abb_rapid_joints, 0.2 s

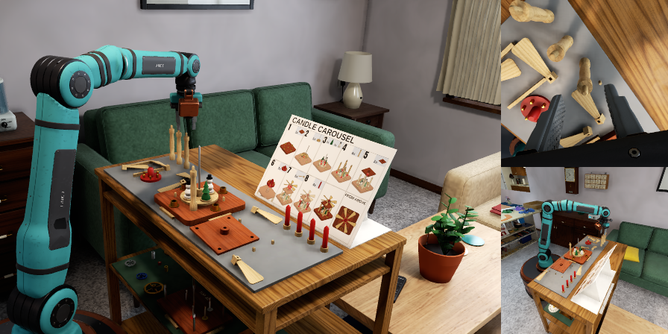R joints -24 9 88 0 82 140, 698 281 175, 0 0 -100, 90 -45 0, 44. Base. Camera -205 -1133 675, 61 70 -36, 77 -64 4
MoveAbsJ [-23.8,9.5,88.1,0.1,82.1,140.2], vmax, fine, tool0;
g_MoveTo 44.4;
Set_base [0.0,0.0,0.0];

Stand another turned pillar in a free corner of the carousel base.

MoveAbsJ [-23.6,9.5,89.6,0.1,80.6,140.1], vmax, fine, tool0;
Set_base [0.1,0.1,0.0];
